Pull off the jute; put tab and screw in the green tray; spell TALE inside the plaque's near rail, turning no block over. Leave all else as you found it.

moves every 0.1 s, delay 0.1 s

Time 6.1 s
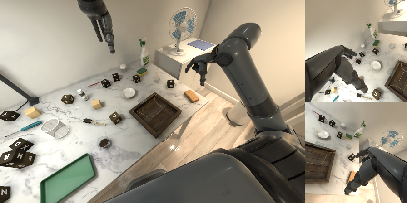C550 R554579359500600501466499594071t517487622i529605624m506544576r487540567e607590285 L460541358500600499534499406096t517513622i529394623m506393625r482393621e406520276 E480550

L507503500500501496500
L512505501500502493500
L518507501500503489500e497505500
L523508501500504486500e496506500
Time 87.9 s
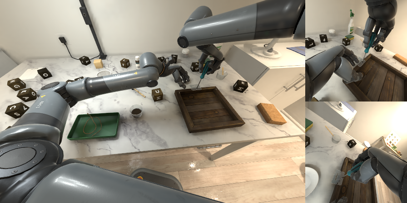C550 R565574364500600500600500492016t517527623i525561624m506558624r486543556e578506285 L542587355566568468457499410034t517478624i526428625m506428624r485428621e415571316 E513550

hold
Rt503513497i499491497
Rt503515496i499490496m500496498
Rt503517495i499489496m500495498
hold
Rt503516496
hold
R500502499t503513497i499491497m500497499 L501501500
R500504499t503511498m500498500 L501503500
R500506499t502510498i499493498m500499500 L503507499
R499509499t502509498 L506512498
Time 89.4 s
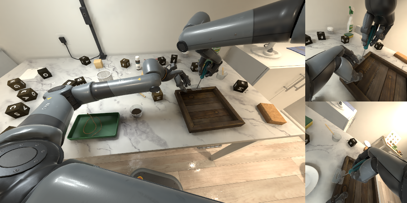C550 R565578363500600500600500492012t518530623i525559624m506557624r486543556e579507286 L545594353566568468457499410034t517478624i526428625m506428624r485428621e418576315 E513550

R499509498t500505499i500494498r500499501 L502504499
R500508499
R500506500
Ri500496499
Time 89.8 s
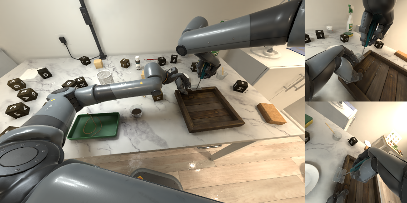C550 R565580363500600501600500492009t517530623i524558624m506554623r487542557e579508286 L546596353566568469457500410034t517478624i526428625m506428624r485428621e419577316 E513550

hold
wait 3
L501503501
L501506501
L500508500
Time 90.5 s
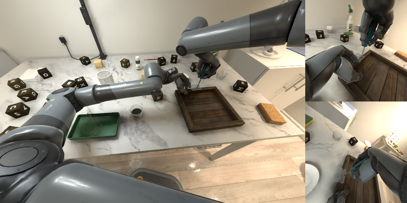C550 R564580363500600501600500492009t517530623i524558624m506554623r487542557e579508286 L546596353566568469457500410034t517478624i526428625m506428624r485428621e419577316 E513550

L500509500
L500510500r500499501
hold
L500511500
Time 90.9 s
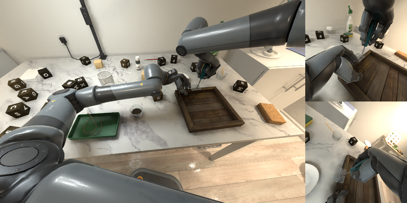C550 R565580363500600501600500492009t517530623i524558624m506554623r487542557e579508287 L546597354567568470457502410034t517478624i526428625m506428624r485429620e419578316 E513550

hold
Rt499504499 Lr500498502
hold
Lr500497502
hold
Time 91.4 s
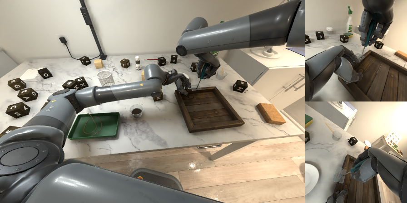C550 R565580363500600501600500492009t517530623i524558624m506554623r487542557e579508287 L546597354567568470457503410034t517478624i526428625m506428624r485429621e419578316 E513550

R501506501t500507499i500495499m500499500r500500501
R501509501t501514496i499492497m500496498
R501512501t502521493i499488496m500493497 Lr500496502
R501514501m500494497r500500499
R501515501t503521492i499489496
hold
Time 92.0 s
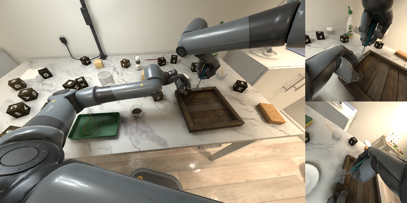C550 R565581364500600502600500492007t517532623i525558624m506553622r487542558e580509288 L546597354567569470457503410034t517478624i526428625m506428624r485428621e419578316 E513550

hold
hold
R501514502498496501500 Lr500497501
R501514503497488501500
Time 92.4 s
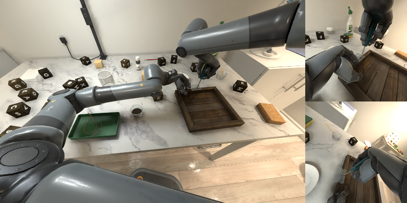C550 R565581364501600502600500492007t517533622i525559624m506553623r487542557e580509288 L546597354567569471457503410034t517478624i526428625m506428624r485428621e419578316 E513550

R501515503496476501500
R501515502497461501500
R501515501497451502500
R502516499497448502500
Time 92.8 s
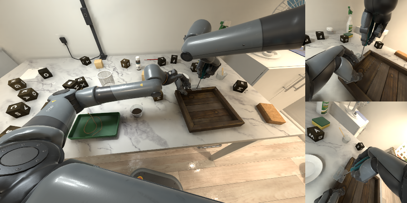C550 R565581364501600500593499536006t519533622i525560625m506551622r487542557e591507280 L547597354567568470457503410034t517478624i526428625m506428624r485428621e419578316 E513550

R502516499498447502500
R501516499498447502500
R502516500498447502500
R504516501498447501500
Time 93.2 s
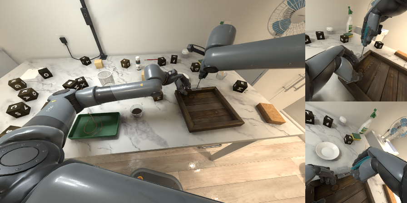C550 R564581364500600500541500591002t524535621i525562625m506546618r487542557e607511267 L546597354567568470457503410034t517478624i526428625m506428624r485427621e419578316 E513550

R504516501498447501500
R504516502498448501500
R503516503498449502500
R503516503498449502500
